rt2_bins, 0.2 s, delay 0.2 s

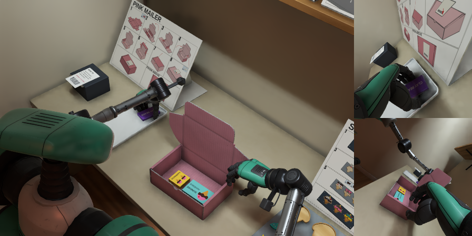R 528 -177 152, 0 38 -93, 0 93 38, 26, tips 15 26 125, 21 67 125, 4 68 125, -13 68 122, -28 70 109. L 696 349 19, 2 2 -100, -22 -98 -2, 55, tips 15 -12 124, 21 -81 125, 4 -82 125, -13 -83 122, -28 -84 109. Base. Camera -252 -645 1250, 55 49 -68, 67 -74 0

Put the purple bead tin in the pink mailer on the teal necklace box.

0 128 128 128 128 128 128 186 128 128 128 128 128 128 128 128 128 128 128 128 128 128 128 128 128 130 128 128 128 147 129 121 127 128 131 128 128 129 128 128 128 128 128 128 128 128 128 128
